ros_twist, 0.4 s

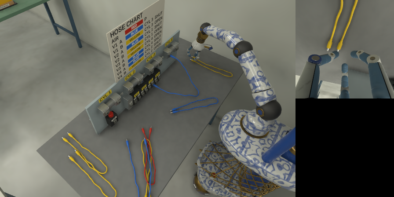R 643 -297 68, 16 1 -99, 15 99 3, 35, tips 0 -26 147, 22 13 147, -22 13 147. Base. Camera 189 832 1042, 38 -48 -79, -78 -62 0

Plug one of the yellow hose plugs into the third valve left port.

twist: {linear: {x: 0.000, y: -0.027, z: -0.062}, angular: {x: 0.02, y: 0.01, z: -0.04}}
gripper: {position: 0.035}
thumb: {thumb_x: 0.000, thumb_y: 0.000, thumb_z: 0.000}
index: {index_x: 0.000, index_y: 0.000, index_z: 0.000}
middle: {middle_x: 0.000, middle_y: 0.000, middle_z: 0.000}
cmd_vel: {linear: {x: 0.000, y: 0.000}, angular: {z: 0.000}}
